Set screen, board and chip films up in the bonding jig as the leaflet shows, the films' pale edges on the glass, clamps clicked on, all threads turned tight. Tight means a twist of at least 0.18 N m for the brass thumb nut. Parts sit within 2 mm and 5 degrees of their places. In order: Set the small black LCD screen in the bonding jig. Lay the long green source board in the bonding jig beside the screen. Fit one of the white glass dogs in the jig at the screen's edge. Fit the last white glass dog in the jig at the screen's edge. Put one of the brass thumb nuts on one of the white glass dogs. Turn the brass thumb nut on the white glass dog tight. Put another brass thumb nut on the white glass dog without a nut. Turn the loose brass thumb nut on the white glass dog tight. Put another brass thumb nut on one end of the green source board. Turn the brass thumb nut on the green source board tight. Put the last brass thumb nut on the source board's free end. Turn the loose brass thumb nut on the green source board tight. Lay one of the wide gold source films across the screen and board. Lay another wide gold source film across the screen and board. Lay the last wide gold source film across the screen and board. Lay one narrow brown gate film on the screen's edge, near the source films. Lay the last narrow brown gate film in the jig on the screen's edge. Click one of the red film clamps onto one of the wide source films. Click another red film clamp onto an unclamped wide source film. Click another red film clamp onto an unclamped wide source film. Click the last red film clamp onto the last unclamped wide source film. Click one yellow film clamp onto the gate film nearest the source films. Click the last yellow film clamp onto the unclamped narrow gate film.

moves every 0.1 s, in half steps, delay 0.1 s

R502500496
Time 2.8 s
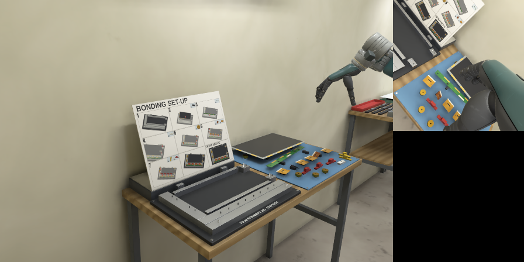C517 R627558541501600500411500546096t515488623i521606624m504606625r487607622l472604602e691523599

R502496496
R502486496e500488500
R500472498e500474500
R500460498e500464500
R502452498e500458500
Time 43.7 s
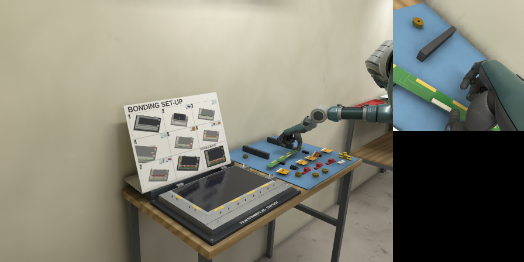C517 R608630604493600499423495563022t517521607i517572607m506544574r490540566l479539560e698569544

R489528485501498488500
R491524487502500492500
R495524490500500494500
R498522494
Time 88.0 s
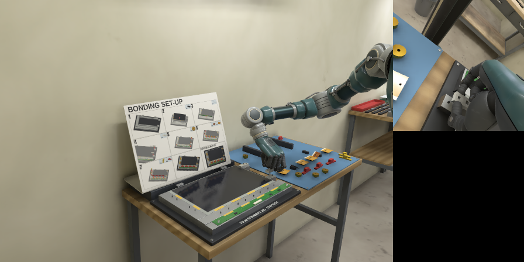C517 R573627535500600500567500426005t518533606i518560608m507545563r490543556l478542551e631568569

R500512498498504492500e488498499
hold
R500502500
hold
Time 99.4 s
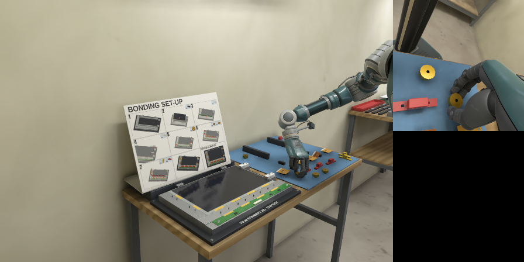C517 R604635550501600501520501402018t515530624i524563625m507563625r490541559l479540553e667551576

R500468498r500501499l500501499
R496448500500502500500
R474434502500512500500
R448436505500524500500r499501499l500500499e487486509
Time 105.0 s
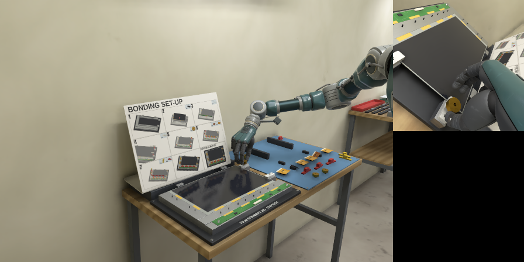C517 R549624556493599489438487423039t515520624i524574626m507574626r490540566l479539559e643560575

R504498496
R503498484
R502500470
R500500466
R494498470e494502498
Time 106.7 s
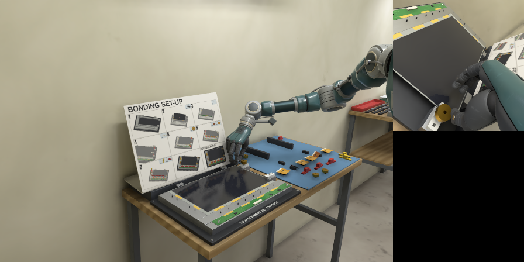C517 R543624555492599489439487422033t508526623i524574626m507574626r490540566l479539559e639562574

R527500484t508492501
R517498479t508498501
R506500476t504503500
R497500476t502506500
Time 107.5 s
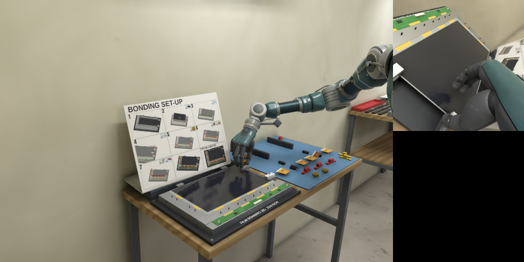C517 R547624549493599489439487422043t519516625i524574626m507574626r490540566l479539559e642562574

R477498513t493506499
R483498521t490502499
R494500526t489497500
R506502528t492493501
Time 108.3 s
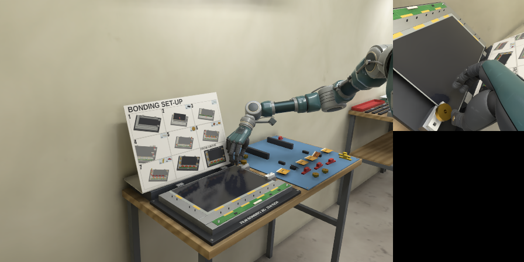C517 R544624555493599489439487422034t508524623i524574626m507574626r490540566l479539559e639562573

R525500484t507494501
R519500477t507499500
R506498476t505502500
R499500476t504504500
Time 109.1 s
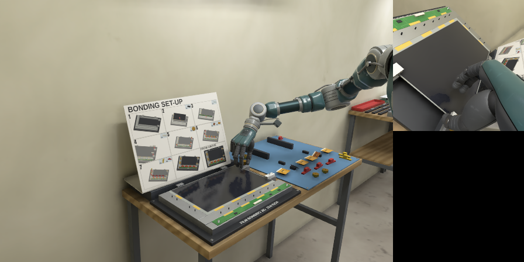C517 R547624549493599489439487422043t519516625i524574626m507574626r490540566l479539559e641561574

R479498513t494505499
R485498523t492502500
R496500528t490497500
R506502528t491493501
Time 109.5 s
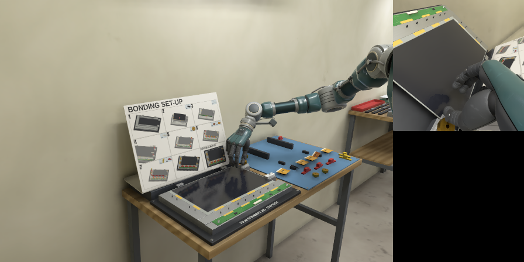C517 R542624550493599489439487422031t520528623i524574626m507574626r490540566l479539559e637563573

R515502523t493489501
R525502518t496487502
R535502512t500486502
R539502508t504488502
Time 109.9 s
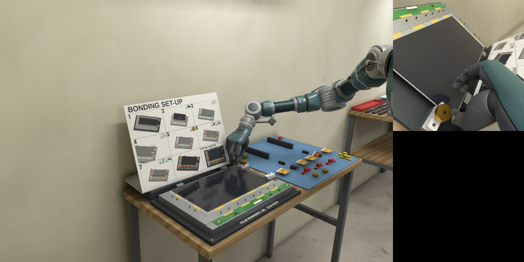C517 R544624555493599489439487422033t508526623i524574626m507574626r490540566l479539559e639562574

R528500502t507493501
Rt505501500
Rt503505500
hold
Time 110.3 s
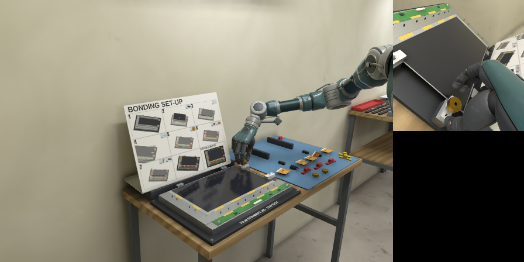C517 R549624556493599489439487422044t513514625i524574626m507574626r490540566l479539559e643560575

hold
hold
R503498484
R502498470
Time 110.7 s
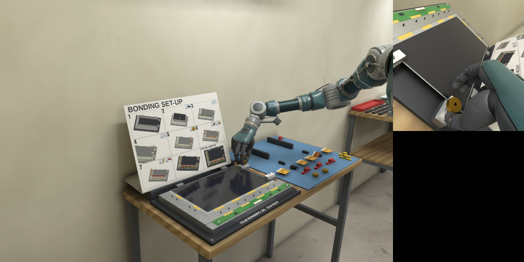C517 R549624556493599489439487422040t515519625i524574626m507574626r490540566l479539559e643560575

R500498466
R496498468t501503499e496500500
R488498475t501506499
R481498483t500508499
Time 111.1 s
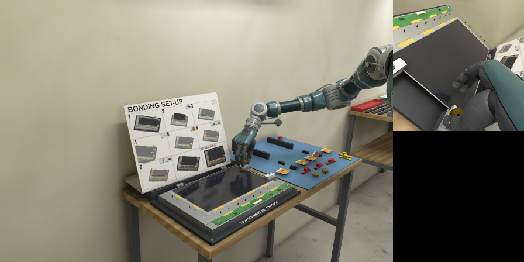C517 R549624551493599489439487422045t515514625i524574626m507574626r490540566l479539559e643560575

R476498494t498508499
R474498502t496508499
R477498513
R483500523t492501500
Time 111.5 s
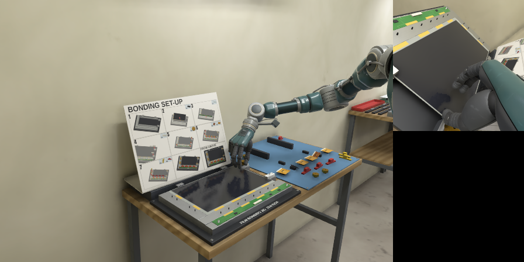C517 R544624548493599489439487422036t521523624i524574626m507574626r490540566l479539559e639562574

R496500526t492496500
R506500526t493493501
R515500523t495490501
R523500517t498487502
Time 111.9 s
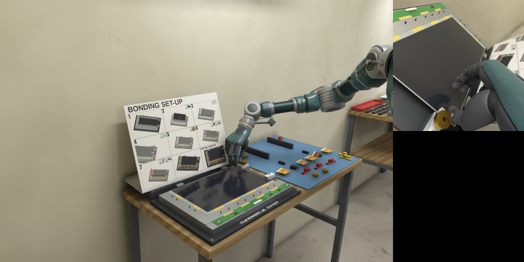C517 R542624553493599489439487422028t513531622i524574626m507574626r490540566l479539559e637562573

R530502504t501485502
R532502494t504486502
R527500484t508491501
R517498477t508497501
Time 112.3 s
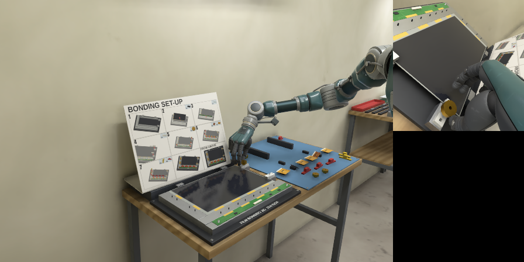C517 R547624555493599489439487422043t508516624i524574626m507574626r490540566l479539559e641561575

R506498476t504504500
R499500476t501507500
R489500481
R481498485t499507500
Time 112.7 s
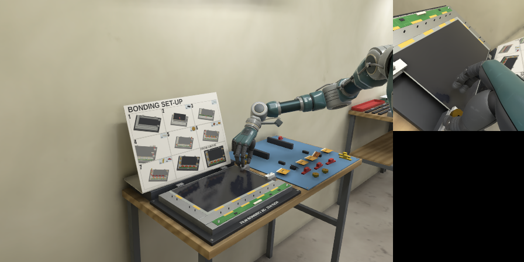C517 R549624550493599489439487422045t516514625i524574626m507574626r490540566l479539559e643560575

R478498493t497506499
R476498501
R477498513t493505499
R483498523t491501500
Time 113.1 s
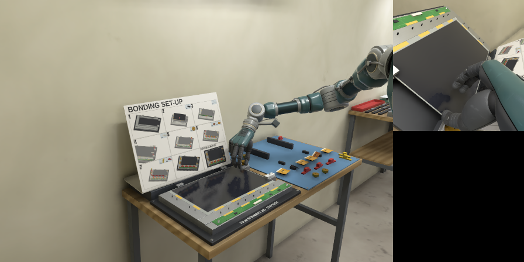C517 R545624548493599489438487422037t521522624i524574626m507574626r490540566l479539559e639562573

R494500528t490497500
R506502528t492493501
R515502523t495490501
R525500514t498488502e515486509
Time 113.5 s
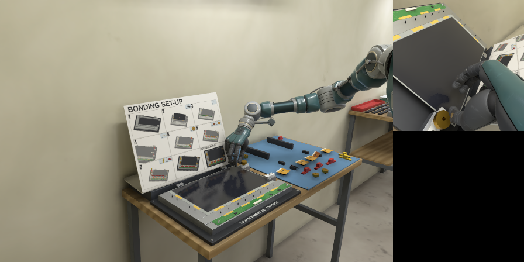C517 R542624553493599489439487422029t512530623i524574626m507574626r490540566l479539559e637563573

R530500504t502487502
R530500496t505489501
R525500484t508494501
R517498477t506499500
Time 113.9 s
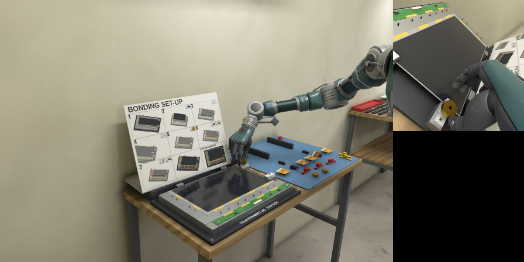C517 R547624555493599489439487422043t509516625i524574626m507574626r490540566l479539559e641560575

R506500476t505502500
R499500476t502505500
R491500479t501506500
R483498485t499507500
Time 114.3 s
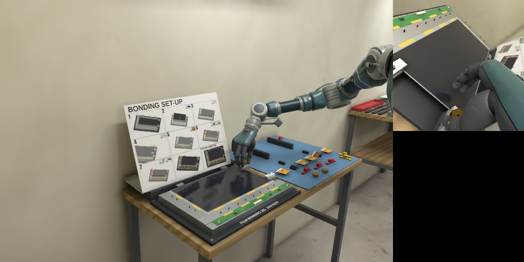C517 R548624550493599489439487422045t517514625i524574626m507574626r490540566l479539559e643560575

R478498493t498506499
R476498501t496507499
R479498513t493505499
R483500523t491502499
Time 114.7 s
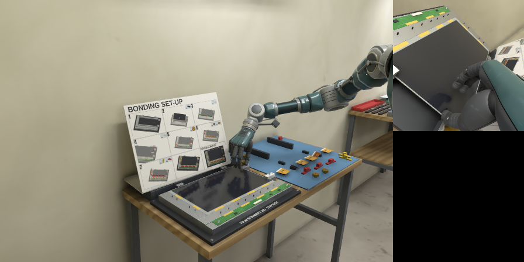C517 R545624548493599489438487422038t521521624i524574626m507574626r490540566l479539559e639562574

R494500528t490497500
R506502528t492493501
R515502523t495490501
R525502516t498487502
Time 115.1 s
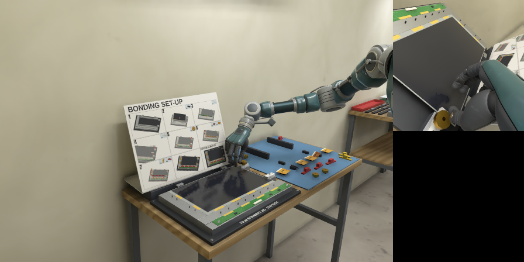C517 R542624553493599489439487422029t512530622i524574626m507574626r490540566l479539559e637562573

R535500512t501486502
R539500508t505488502
R528498502t507494501
Rt504502500
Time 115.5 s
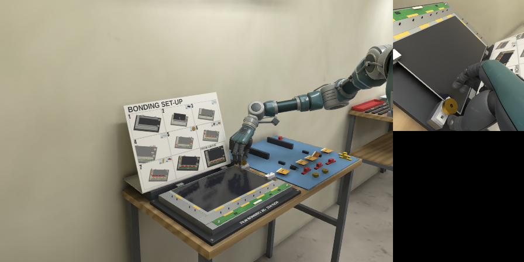C517 R548624556493599489439487422043t510516624i524574626m507574626r490540566l479539559e642560575

Rt502505500
Rt501505500
hold
hold
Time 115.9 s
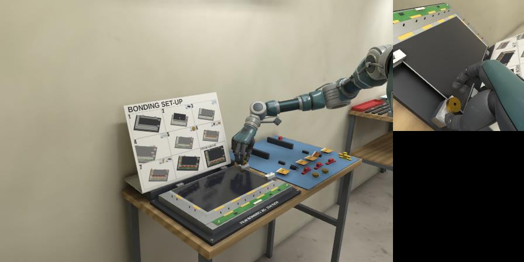C517 R549624556493599489439487422040t514519625i524574626m507574626r490540566l479539559e643560575

R504500500502492500500t501503499i499497499m500498499
R502500500504482498500t501511498i499494499m499494498r500500499l500500499
R502500500506474498500t501504499i500498499m500497499r501500500l501500500
R502500500508468498500t501510498i500495499m500495499r500500498l501500499
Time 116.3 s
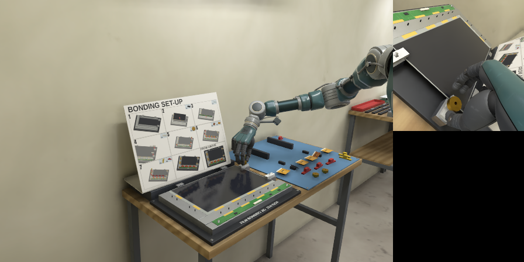C517 R549625556494599490443488418033t515524624i523571625m506572625r490540566l478539559e641560575

R502500500510464497500t499496501i500502501m500502501r500500501l500500501
R500500500510464495500t499494501i500503501l500500501
R502500500510464495500t498493502
R502500500508466496500t499498500
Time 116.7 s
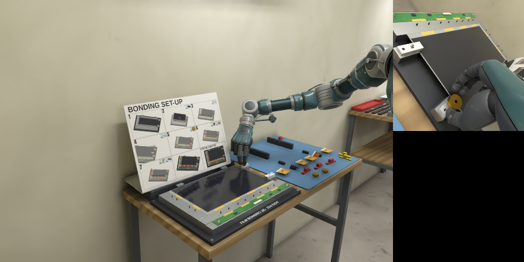C517 R549625557498600495465495407032t516523624i523570625m506571625r490540566l479539559e634560574

R504500500506474498500
R504498500504482498500
R504500500504490500500
R502498498502496500500
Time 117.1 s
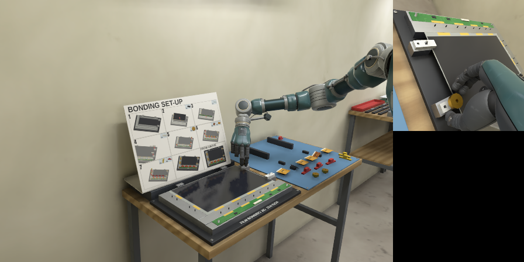C517 R549625558501600499484500401035t515521624i524572625m506572625r490540566l479539560e628561572

hold
R502498498
Rt500503500i500497500m500497500
Rt500505500i500495500m500495500
Ri500495500m500495500
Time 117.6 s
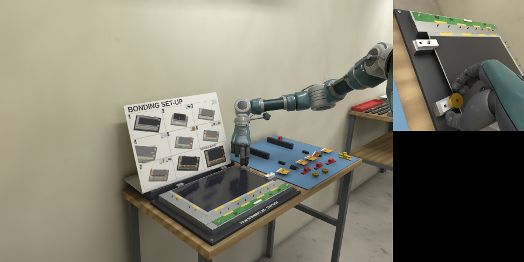C517 R549625558502600500486500401034t515522624i524571625m506571625r490540566l479539560e627561572

Rt500504500i500495500m500495500
Rt500503500i500495500m500495500
Rt500503500i500495500m501500500
Rt500504500i500494500m500501500
